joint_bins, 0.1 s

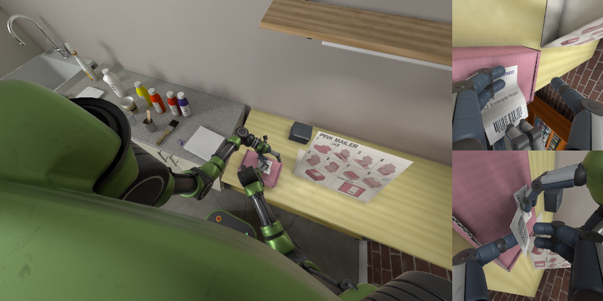R joints -48 -5 99 -19 -90 62, 460 -20 109, 81 -28 -51, 52 -7 85, 15, tips 0 -17 130, 12 16 130, -12 16 131. L joints -8 11 71 83 -80 84, 526 -43 112, 1 -67 -74, 1 -74 67, 70, tips 0 45 145, 12 -41 147, -12 -42 147. Torso joints 780. Base. Camera 88 29 916, 42 21 -89, 45 -90 0

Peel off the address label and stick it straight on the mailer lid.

128 128 128 128 128 128 31 128 128 128 128 128 128 128 128 128 128 128 128 128 128 128 174 128 128 128 128 127 128 128 127 128 128 128 128 128
